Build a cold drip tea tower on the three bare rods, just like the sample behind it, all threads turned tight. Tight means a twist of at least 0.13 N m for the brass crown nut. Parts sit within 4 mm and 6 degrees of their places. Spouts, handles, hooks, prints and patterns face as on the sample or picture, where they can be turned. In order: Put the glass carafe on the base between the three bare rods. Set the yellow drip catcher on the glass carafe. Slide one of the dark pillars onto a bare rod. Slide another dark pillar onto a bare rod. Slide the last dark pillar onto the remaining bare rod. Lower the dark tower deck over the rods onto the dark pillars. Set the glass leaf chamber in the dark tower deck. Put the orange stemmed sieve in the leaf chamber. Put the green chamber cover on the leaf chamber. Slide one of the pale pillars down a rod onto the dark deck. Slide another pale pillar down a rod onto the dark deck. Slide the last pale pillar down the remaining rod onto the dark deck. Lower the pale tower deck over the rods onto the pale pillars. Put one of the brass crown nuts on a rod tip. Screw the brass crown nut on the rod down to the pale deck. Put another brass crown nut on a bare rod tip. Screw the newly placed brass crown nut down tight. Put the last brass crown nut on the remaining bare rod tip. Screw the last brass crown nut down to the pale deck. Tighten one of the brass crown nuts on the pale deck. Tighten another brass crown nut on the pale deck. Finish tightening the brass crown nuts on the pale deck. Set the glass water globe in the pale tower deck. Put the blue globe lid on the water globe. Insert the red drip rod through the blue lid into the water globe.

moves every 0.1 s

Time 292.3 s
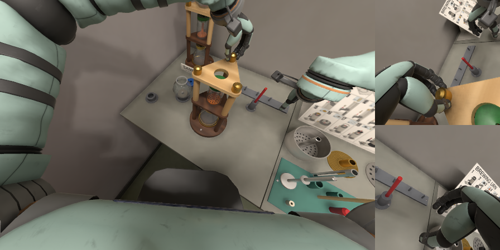C565 R581586313500600500580500560045t512511604i520568605m506568605e615504262 L530559337500600500413500451015t513475604i521448605m503449605e437522312 E504555

L499498498500512500500t503470487i496515494
L499498499500513500500t503469486m502514493
L499498499500513500500m502515493
L499498499500514500500t503467484i497517493m501516492
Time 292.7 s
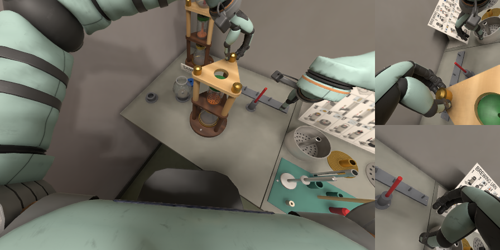C565 R581586313500600500580500560045t512511604i520568605m506568605e615504262 L530559337500600500405500470016t513476604i520447605m507448606e437526313 E504555

L498499498500513500500t502471487i497515494m499514493
L498499497500507500500t503469486m497515493
L498498497500502500500t504467484i498517493m497516492
Lt504465482i498518492m498517491
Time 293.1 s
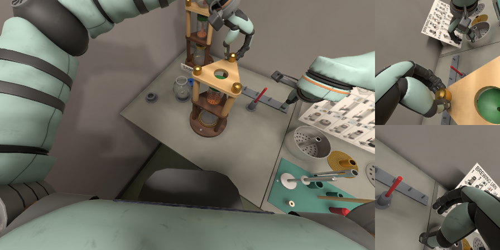C565 R581586313500600500580500560045t512511604i520568605m506568605e615504262 L530559337500600500402500479016t512475604i520447605m506447606e438529313 E504555

Lm499518490
L499498498499501500500t506461479i497520491m497521489
L499498498499506500500
L498498498500511500500t507461478
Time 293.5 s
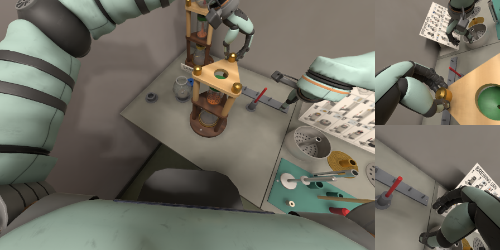C565 R581586313500600500580500560045t512511604i520568605m506568605e615504262 L530559337500600500401500483014t511475604i524449604m507447606e438529313 E504555

L499498498500513500500t508461478
L499498498500512500500
L499498498500508500500
L499498497
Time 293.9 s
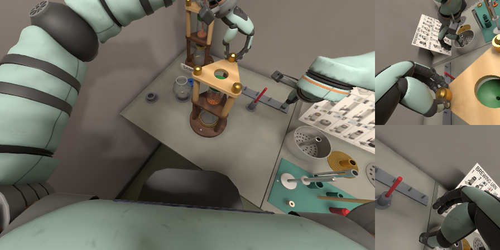C565 R581586313500600500580500560045t512511604i520568605m506568605e615504262 L530559337500600500400500500014t512475604i525450604m507447606e440532313 E504555

hold
Lt508461478i492518491m497521488
Lt506469486i493515494m497517492
Lt502489497i498505499m499506498
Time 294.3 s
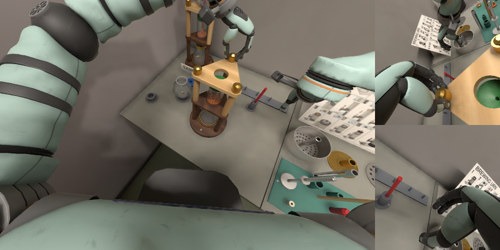C565 R581586313500600500580500560045t512511604i520568605m506568605e615504262 L530559337500600500400500500014t512475604i522449605m505447605e441532314 E504555

Lt500501500i502501500m502499500
Li501500499m503498500
Lt500501500i501499499m502498500
Lt500501500i501498500m501498500
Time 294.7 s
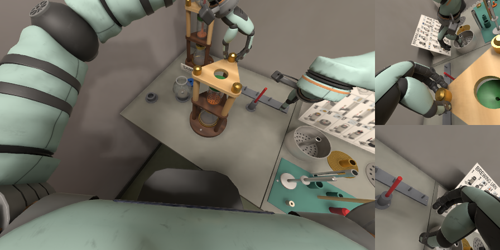C565 R581586313500600500580500560045t512511604i520568605m506568605e615504262 L530559337500600500400500500019t512478605i525448604m507445606e441532314 E504555

Lt501504499i501494500m501494500
Lt501510499i499489500m500489499
Lt501508499i497490500m499490499
R499498499 Lt501505501m498495500
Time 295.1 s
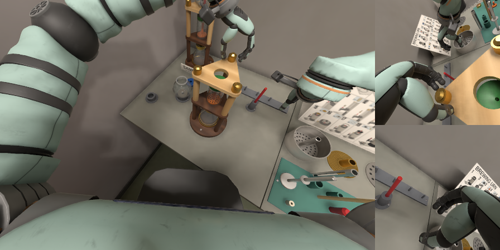C565 R581586313500600500580500560045t512511604i520568605m506568605e615504262 L530559337500600500400500500037t512486604i523438605m507435605e441532314 E504555

Lt500501501i496497501m499500500
hold
L498499499500497500500m500501500
L499498499500482500500
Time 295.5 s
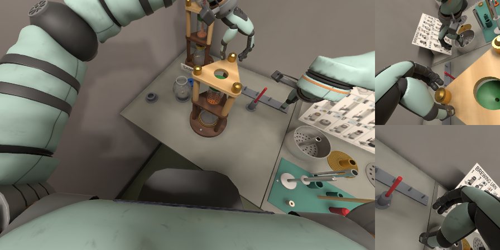C565 R581586313500600500580500560045t512511604i520568605m506568605e615504262 L530559337500600499400500494038t513486605i520436605m506436605e440532314 E504555

L499498499500467500500
L498498498501461500500
L498498498501460500500
L499498499500459500500
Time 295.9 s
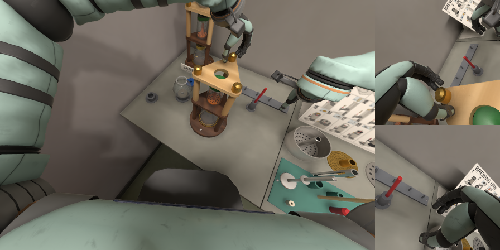C565 R581586313500600500580500560045t512511604i520568605m506568605e615504262 L530559337499600500420500439038t513486605i520436605m506436605e438521312 E504555

L500498499500459500500
L500498499500459500500
L499497499500462499500
L499497499501477499500
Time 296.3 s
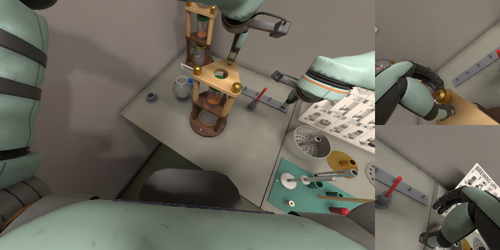C565 R581586313500600500580500560045t512511604i520568605m506568605e614504263 L530559337500600500466500406038t513486605i520436605m506436605e446507307 E504555

L499498499500492500500
hold
hold
Lt500497500i500503500m500503500
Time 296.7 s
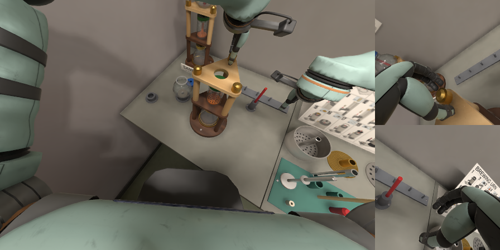C565 R581586313500600500580500560045t512511604i520568605m506568605e615504263 L530559337500600500469500405038t513486605i520436605m506436605e448506306 E504555

L499499498t500494500i500505500m500505500
Li500506500m500505500
Lt500495500i500506500m500505500
Lt500495500i500506500m500505500
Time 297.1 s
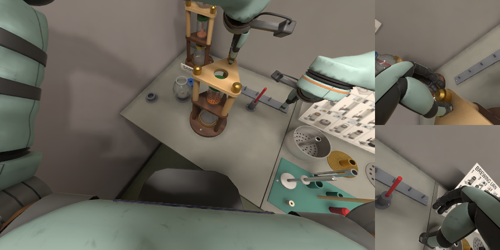C565 R581586313500600500580500560045t512511604i520568605m506568605e615504263 L530559337500600500469500405027t513481605i520442606m506441605e448506306 E504555

Lt500495500i500506500m500505500
Lt500495500i500506500m500505500
Lt500499500i500504500m500505500
Lt500497499i500502499m500501499
L499499498t501483495i498508497m499506497
Lt503470488i497514495m499512494
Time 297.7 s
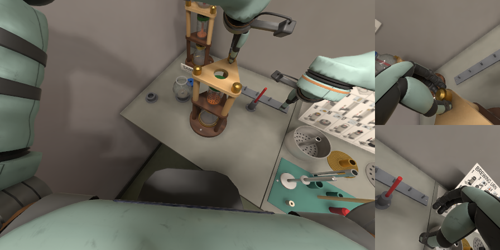C565 R581586313500600500580500560045t512511604i520568605m506568605e615504262 L530559337500600500469500405019t513478605i521446606m506446605e448506306 E504555

Lt505463481i497519492m499517492
L499498499500501500500t505465482i497519492
L499498499500506500500t504465482i497520492m499517492
L499499499501510500500
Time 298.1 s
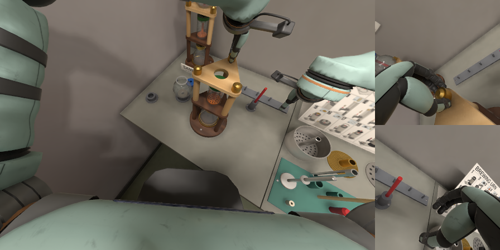C565 R581586313500600500580500560045t512511604i520568605m506568605e615504263 L530559337500600500465500406015t513475604i522447605m506446605e447507306 E504555

L499499499500512500500
L499498499500513500500i493516493m498518491
L499499499500513499500
L498499499500512499500
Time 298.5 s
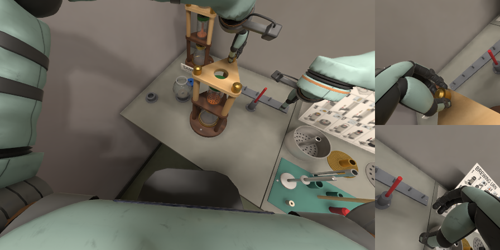C565 R581586313500600500580500560045t512511604i520568605m506568605e615504263 L530559337500600500450500413014t513474604i523449605m504447605e443511308 E504555

L498498500500512500500
L498498500500512500500i496519492
L498498500500507500500
hold
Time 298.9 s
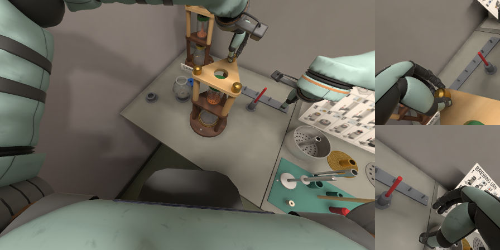C565 R581586314500600500580500560045t512511604i520568605m506568605e615504263 L530559337500600500436500423014t515474604i519446606m501448605e440514310 E504555

hold
Lt500466483i500522491m503515492
Lt499474488i501518493m503513493
Lt499490497i501506498m501504498
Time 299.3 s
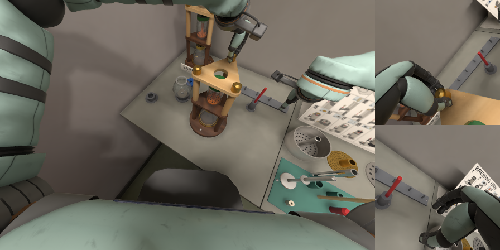C565 R581586314500600500580500560045t512511604i520568605m506568605e614504263 L530559337500600500436500424015t516474604i515446606m502448605e440514310 E504555

Lt500501500i501500500m499500500
Li498499500m499499500
L498499499t500501500i499498500m499498500
Lt500501500i499498500m499497500
